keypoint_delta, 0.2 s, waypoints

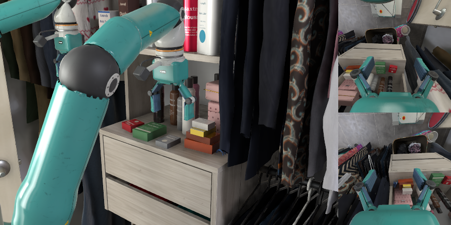R 5 263 809, 3 100 4, -77 0 64, 90. L -292 224 1034, 0 100 0, -77 0 64, 96. Camera 453, 0 31 95, 100 1 0

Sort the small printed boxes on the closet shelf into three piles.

R504515525517496528524496522 L473499504501500501501500501
